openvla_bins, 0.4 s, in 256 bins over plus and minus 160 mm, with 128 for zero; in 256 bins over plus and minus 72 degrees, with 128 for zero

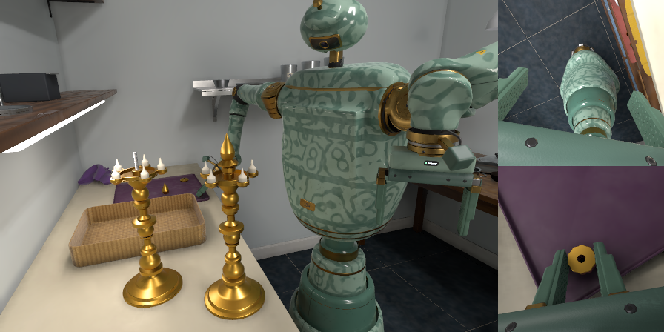R -222 119 1381, -68 70 22, 2 -28 96, 28. L 282 91 506, 3 96 29, -93 -7 35, 110. Base. Camera 523, -3 -96 -28

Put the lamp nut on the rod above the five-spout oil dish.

123 96 98 128 127 128 1 128 128 128 128 128 128 255 128 128 128
